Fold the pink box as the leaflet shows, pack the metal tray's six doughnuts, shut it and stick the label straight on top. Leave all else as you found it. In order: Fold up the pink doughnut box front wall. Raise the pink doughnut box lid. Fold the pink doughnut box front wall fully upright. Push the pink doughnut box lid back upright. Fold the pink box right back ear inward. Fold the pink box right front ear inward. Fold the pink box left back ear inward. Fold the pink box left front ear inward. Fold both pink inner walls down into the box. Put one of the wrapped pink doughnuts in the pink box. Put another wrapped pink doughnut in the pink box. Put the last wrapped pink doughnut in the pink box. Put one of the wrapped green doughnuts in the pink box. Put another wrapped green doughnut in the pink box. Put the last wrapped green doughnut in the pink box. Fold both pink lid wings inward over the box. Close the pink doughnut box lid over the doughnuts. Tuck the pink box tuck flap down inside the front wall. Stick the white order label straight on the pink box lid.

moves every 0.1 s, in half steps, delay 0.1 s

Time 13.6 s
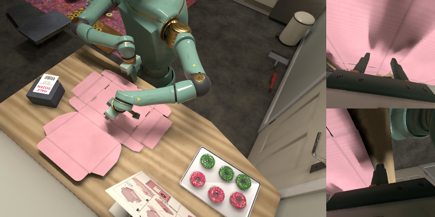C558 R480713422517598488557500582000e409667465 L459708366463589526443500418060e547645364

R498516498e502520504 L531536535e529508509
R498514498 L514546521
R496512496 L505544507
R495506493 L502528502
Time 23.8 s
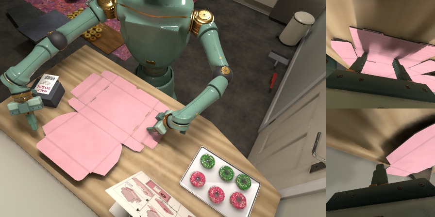C558 R381701338521575437593505537000e386671442 L506717358452581533442500418072e581663392

R504500496
hold
hold
hold
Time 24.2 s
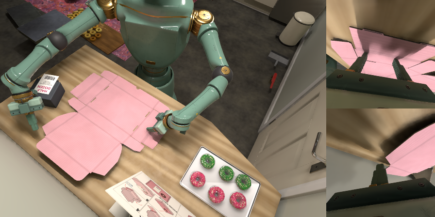C558 R381701337520575437593506537000e386671441 L506717358452581533442500418072e581663392

hold
R502500496
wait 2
R500498498
hold
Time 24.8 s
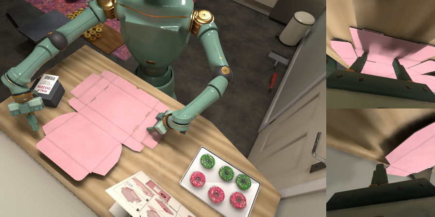C558 R381701337520575437593506537000e386671441 L506717358452581533442500418072e581663392

hold
R510518477
R518534456500498500500
R521536452
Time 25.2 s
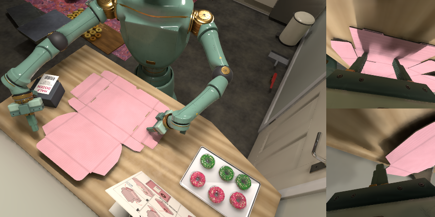C558 R382702335520575437593506537000e388671439 L506717358452581533442500418072e581663392

R518530460500498502500
R517514471
R518492482
R515470495
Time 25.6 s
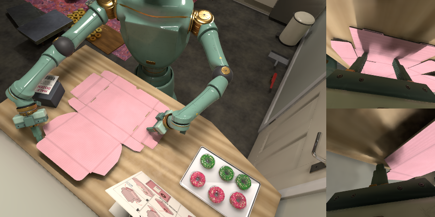C558 R386708327522575437592506539000e398669429 L506717358452581533442500418072e581663392

R516450504
R519438514 L500518502498502498500
R524432522500500498500
R527430529504500496500
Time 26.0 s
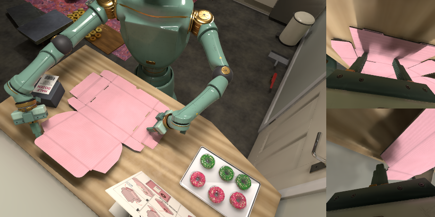C558 R389698328521575437592506538000e394668432 L506717358452581533443500418072e581663392

R533428535509500495500
R540426546515500489500e476466516
R545428555519498486500e479460514
R552428563522498484500
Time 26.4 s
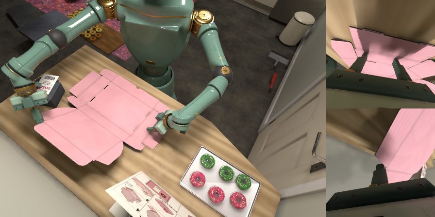C558 R396682336523577441593500537000e388663436 L506717358452582533443500418072e581663392

R557434570524498484500
R563444574524498484500
R569454579526498484500
R572464581528498483500
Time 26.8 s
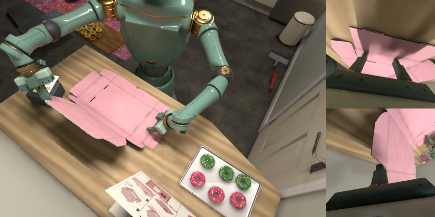C558 R407667352533582454592484536000e383656440 L506717358453582533443500418072e581663392

R574472584530498479500
R574488586534498481500
R574506584536498483500
R571528577533498487500
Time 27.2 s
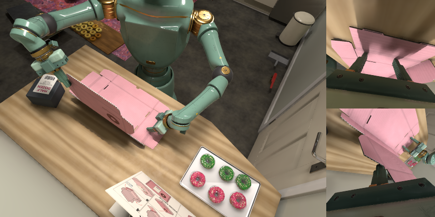C558 R423661370544585472588465531000e380651445 L506717358452582533443500418072e581663392

R563550570533498493500
R549570553528496501500
R535582534520494504500
R522584518516496506500
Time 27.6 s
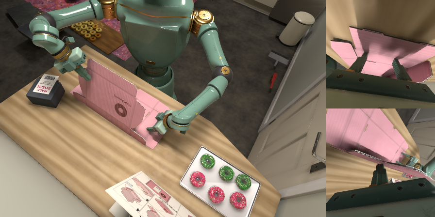C558 R436671385548587492586455523000e378652447 L506717358452581533443500418072e581663392

R515580510514496505500
R510578501512496505500
R504576496511496507500
R499570492508498505500
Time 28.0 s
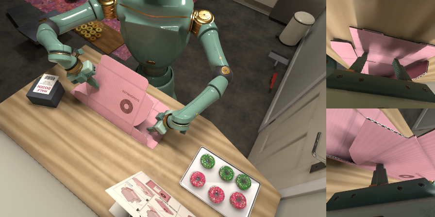C558 R440689388545590502587456521000e380659446 L506717358452581533443500418072e581663392

R495564487504498502500
R493558489
R495544493
R500498500
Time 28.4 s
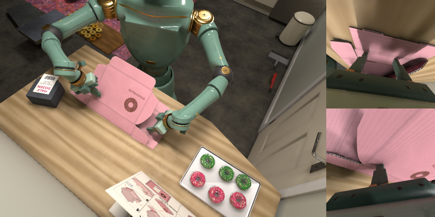C558 R439704386543590507588457521000e382666444 L506717358452582533443500418072e581663392

R505450507498502502500
R505402511492504497500
R497372506485504492500 L502518500
R481366488481504488500
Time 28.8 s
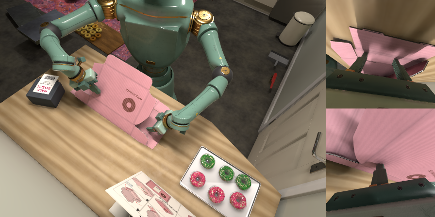C558 R440689387544590502588457521000e379657446 L506717358453581534442500419072e580663392

R467374469479506488500
R446398440470504495500
R426428414461502504500
R414468397458502514500
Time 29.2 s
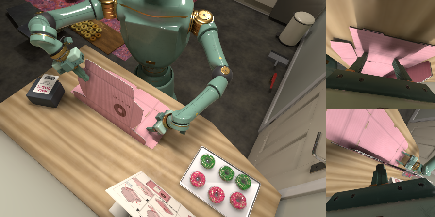C558 R430664378548586482586457527000e379650446 L506717358453581534442500419072e580663392

R408502391460500522500
R406522394464500523500
R408524411468502521500
R422498452478502516500
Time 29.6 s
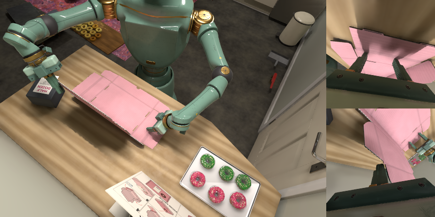C558 R412663358538584461590476536000e382652442 L506717358453581534442500419072e580663392

R444472497489500509500 L502514500
R476472538501496508500 L502488500
R508484565511492511500 L500452500
R541498592517482514500 L489408505e504446496
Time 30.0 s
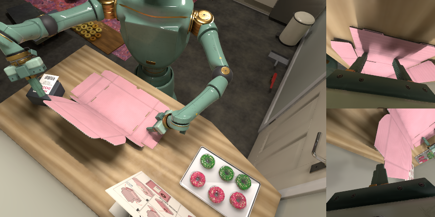C558 R400660356531583454591487539000e381651444 L506716358453582534442500419072e581662392

R565512613519476516500 L473392513498500498500e490434495
R584530611517474516500e481504532 L433416528497500494500
R597546600517474514500 L396452540497498492500
R602554588515476512500 L379480546495498491500
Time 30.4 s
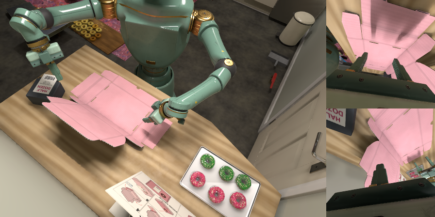C558 R414662378527591468585493552000e375650452 L499696361455583532442500418072e578650391

R606556585511478511500 L379496548495498493488
R608558583509480509500 L387524545495500493500e410498499
R611560577509480507500 L404552539495500493500e417512504
R609564573509480507500 L444574521496498498500e451534503
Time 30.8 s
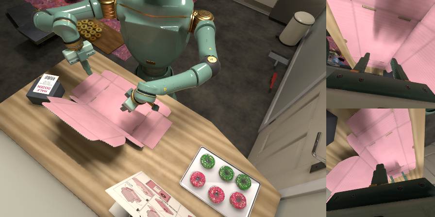C558 R439676399522595480575497566000e377653450 L470697372461588528443501418060e554648390

R612564571507482507500 L483582506e484546502
R614566569505482507500 L502566500
R612570567503480506500 L502542500
R603574560499480506500 L500530500
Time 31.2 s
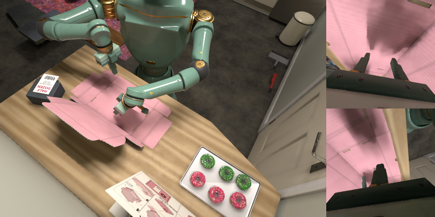C558 R461689412519597486567498574000e384655440 L465711374461588527443500418060e551655390

R591576551498480504500e578556439 L500526500
R555574532500486502500e551568473 L502526500
R519564510 L502524500
R502540502 L500520500
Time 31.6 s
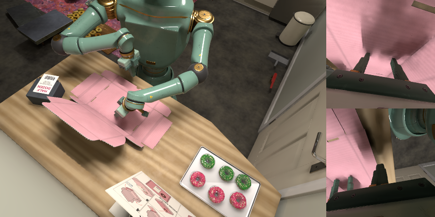C558 R479705421516598488557501582000e399666428 L465717374461588527443500418060e551659390

hold
R500502498
hold
hold
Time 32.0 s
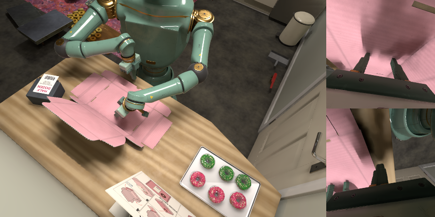C558 R479710422517598488557500582000e399670429 L465717374460588527443500418060e551659391

hold
hold
R498500500
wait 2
R498500498
hold
R498504498
